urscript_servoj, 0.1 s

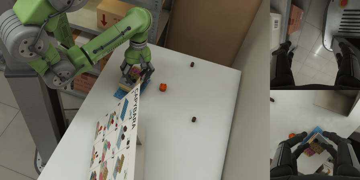R joints -30 -48 57 99 116 142 -40, 294 -113 943, 3 -14 -99, -98 -19 0, 41, tips 18 -29 147, 18 29 147, -18 24 145, -18 -24 145. L joints -20 -17 -9 33 154 17 -53, -26 261 525, -8 13 -99, 0 -99 -13, 126, tips 18 74 147, 18 -74 147, -18 -74 147, -18 74 147. Torso joints 822. Base. Camera 172 -843 1815, 10 61 -79, 99 -8 6
servoj([-0.5168, -0.8340, 0.9899, 1.7226, 2.0294, 2.4842, -0.6924]) # right
rq_move(172) # right
set_thumb([0.018, -0.029, 0.147]) # right
set_index([0.018, 0.029, 0.147]) # right
set_middle([-0.018, 0.024, 0.145]) # right
set_ring([-0.018, -0.024, 0.145]) # right
servoj([-0.3493, -0.3045, -0.1550, 0.5788, 2.6871, 0.2915, -0.9193]) # left
rq_move(0) # left
set_thumb([0.018, 0.074, 0.147]) # left
set_index([0.018, -0.074, 0.147]) # left
set_middle([-0.018, -0.074, 0.147]) # left
set_ring([-0.018, 0.074, 0.147]) # left
set_torso([0.822])
set_base([0.000, 0.000, 0.0000])

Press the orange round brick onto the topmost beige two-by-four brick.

servoj([-0.4854, -0.7381, 1.0402, 1.6026, 1.9753, 2.5554, -0.6912]) # right
rq_move(170) # right
set_middle([-0.018, 0.028, 0.146]) # right
set_ring([-0.018, -0.028, 0.146]) # right
servoj([-0.3512, -0.3058, -0.1539, 0.5805, 2.6910, 0.2936, -0.9225]) # left
